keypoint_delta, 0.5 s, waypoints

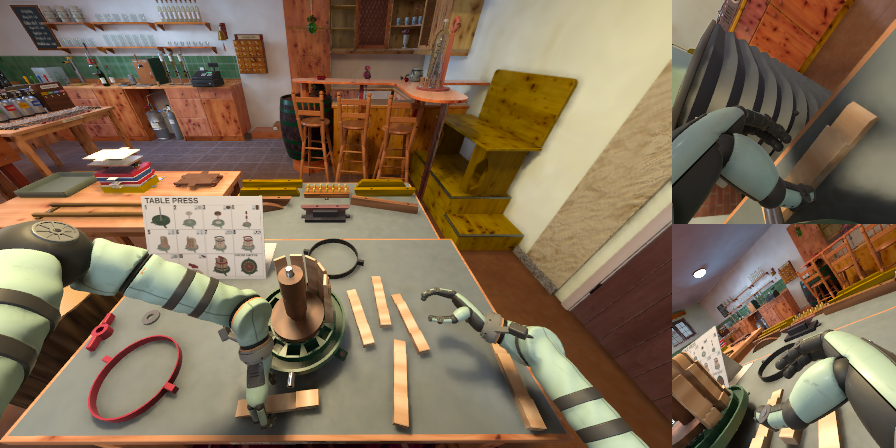R 225 490 302, -99 17 1, 0 -2 100, 43, tips 13 12 104, 20 67 105, 5 66 105. L -139 586 147, 22 98 3, -11 0 99, 50, tips 13 -8 104, 20 -71 105, 6 -71 105. Base. Head 0 32. Camera 631, 0 62 79, 100 0 0

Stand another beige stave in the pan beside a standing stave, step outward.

R500500500500500496500500505t500500500i500500500m500500500 L497531502504499486501498514t500492500i500508500m500507500 B500500500 E499500
